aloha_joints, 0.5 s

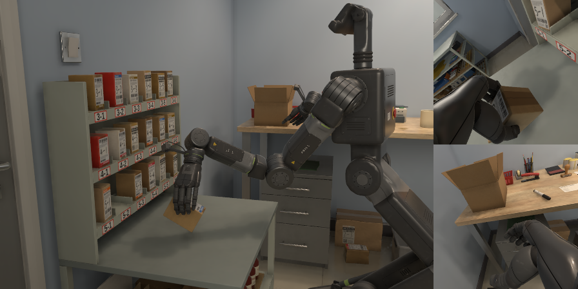R joints 10 44 0 134 -2 -100 118, 449 -421 961, 77 0 -64, 0 -100 0, 75, tips 15 2 124, 21 92 125, 4 92 125, -13 92 122, -27 90 109. L joints 37 1 35 89 -54 -98 59, 430 518 802, 3 1 -100, 32 -95 0, 51, tips 16 -11 124, 21 -78 125, 4 -77 125, -13 -77 121, -27 -74 109. Torso joints 264. Base. Camera -278 1477 1237, 51 -84 -19, -86 -52 -1
[0.653, 0.016, 0.605, 1.548, -0.945, -1.715, 1.034, 0.54, 0.016, -0.011, 0.124, 0.021, -0.078, 0.125, 0.004, -0.077, 0.125, -0.013, -0.077, 0.121, -0.027, -0.074, 0.109, 0.175, 0.772, 0.000, 2.335, -0.031, -1.749, 2.066, 0.78, 0.015, 0.002, 0.124, 0.021, 0.092, 0.125, 0.004, 0.092, 0.125, -0.013, 0.092, 0.122, -0.027, 0.090, 0.109, 0.264, 0.000, 0.000, 0.000]

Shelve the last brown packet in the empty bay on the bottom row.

[0.518, 0.082, 0.548, 1.682, -0.703, -1.509, 1.286, 0.38, 0.016, -0.026, 0.122, 0.021, -0.070, 0.124, 0.004, -0.073, 0.124, -0.013, -0.074, 0.121, -0.027, -0.074, 0.109, 0.174, 0.772, 0.000, 2.335, -0.031, -1.748, 2.066, 0.79, 0.015, 0.002, 0.124, 0.021, 0.092, 0.125, 0.004, 0.092, 0.125, -0.013, 0.092, 0.122, -0.028, 0.093, 0.107, 0.264, 0.000, 0.000, 0.000]
